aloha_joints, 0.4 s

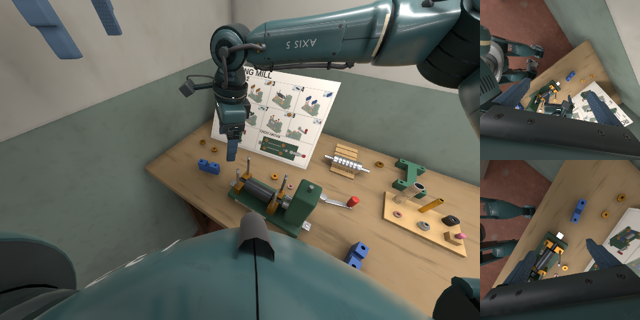R joints 112 7 -103 87 -64 76 -32, 420 62 191, -3 11 -99, 95 31 0, 98. L joints 157 41 -120 95 -42 105 -32, 359 219 427, 0 0 -100, 98 18 0, 110. Torso joints 406. Base. Head 4 48. Camera 108 6 472, 67 5 -74, 7 -100 0
[2.740, 0.714, -2.101, 1.663, -0.728, 1.833, -0.567, 1.00, 1.958, 0.117, -1.798, 1.521, -1.112, 1.326, -0.565, 0.89, 0.406, 0.000, 0.000, 0.000, 0.068, 0.839]

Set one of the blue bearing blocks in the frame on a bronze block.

[2.737, 0.712, -2.101, 1.659, -0.727, 1.835, -0.569, 1.00, 1.779, -0.191, -1.792, 1.079, -1.242, 1.433, -1.374, 0.89, 0.406, 0.000, 0.000, 0.000, 0.068, 0.837]
